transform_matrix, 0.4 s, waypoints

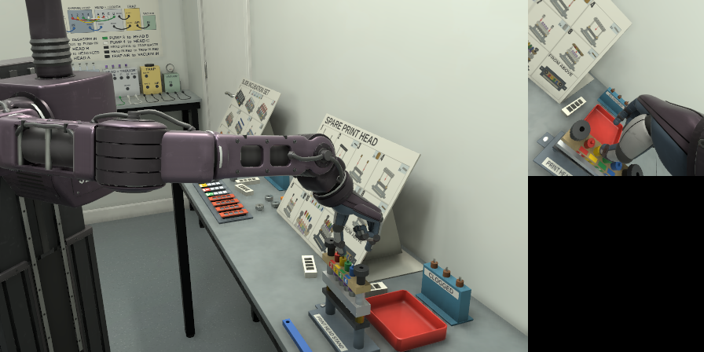R 585 102 159, -1 -2 -100, 69 72 -2, 22, tips 13 15 104, 12 64 105, 5 36 62, -8 33 55, -18 33 50. Base. Camera 808 -657 559, -44 84 -33, 89 45 -3
matrix: -0.724 0.690 -0.014 0.585 0.690 0.724 -0.016 0.102 -0.001 -0.021 -1.000 0.159; gripper: 0.022; thumb: 0.013 0.015 0.104; index: 0.012 0.064 0.105; middle: 0.005 0.036 0.062; ring: -0.008 0.033 0.055; little: -0.018 0.033 0.050
base: 0.000 0.000 0.000

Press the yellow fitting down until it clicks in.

matrix: -0.723 0.690 -0.013 0.584 0.690 0.723 -0.016 0.102 -0.002 -0.021 -1.000 0.149; thumb: 0.013 0.015 0.105; index: 0.012 0.063 0.105; ring: -0.008 0.034 0.055; little: -0.018 0.033 0.049
